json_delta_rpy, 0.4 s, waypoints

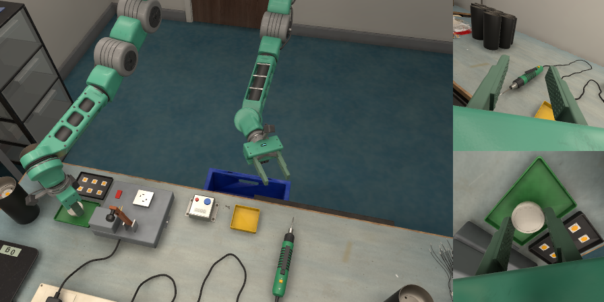R 441 -608 787, 0 0 -100, -87 -49 0, 46. L 604 -11 912, 100 0 1, 0 -100 0, 56. Base. Camera 1079 -302 1751, -58 17 -79, 30 95 -1

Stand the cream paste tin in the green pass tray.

{"right": {"position": {"x": 0.1, "y": -0.4, "z": -12.5}, "rotation": {"roll": -0.2, "pitch": -0.2, "yaw": 0.0}, "grip": 0.36}, "left": {"position": {"x": -0.1, "y": 0.0, "z": -0.1}, "rotation": {"roll": 0.4, "pitch": 0.7, "yaw": 0.0}}, "base": {"forward": 0.1, "left": 0.4, "turn_left": 0.0}}
